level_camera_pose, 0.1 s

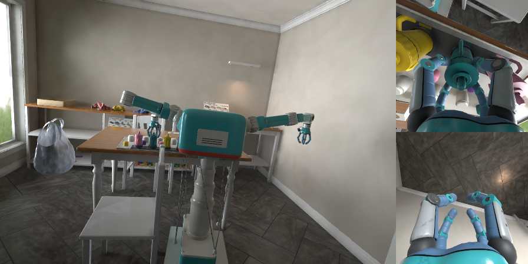R 921 316 1715, -1 100 -1, 31 1 95, 31, tips 0 -22 123, 22 0 123, 0 22 123, -22 0 123. L -318 395 1676, 0 100 0, -26 0 -96, 58, tips 0 35 122, 35 0 123, 0 -36 123, -36 0 123. Base. Camera 509, 2 19 98, 99 -12 0
R730579679499600499531501595031t500500500i500500500m500500500r500500500 L421599669500600500474500404058t500500500i500500500m500500500r500500500 B500500500

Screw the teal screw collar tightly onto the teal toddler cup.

Rm500499500r501500500 L420599669500600500474500403068t500507500i507500500m500493500r493500500
